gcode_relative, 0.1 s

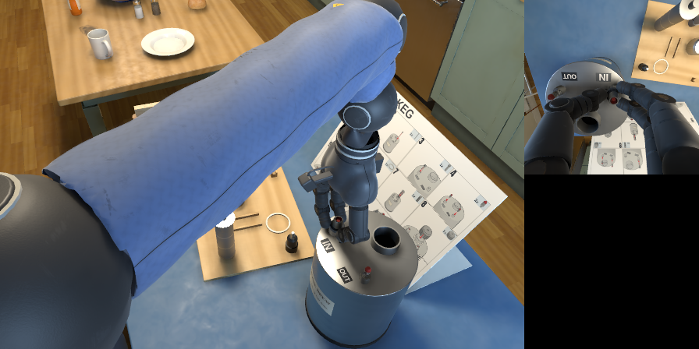R 868 -253 244, 0 0 -100, -14 99 0, 14, tips 0 -19 176, 15 17 178, -15 18 178. Base. Camera 651 -658 845, 13 67 -73, 98 -19 0

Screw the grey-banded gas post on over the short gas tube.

G91 G1 X-0.5 Y0.4 Z-0.5 A0.1 B0.0 C-9.4 S0.6
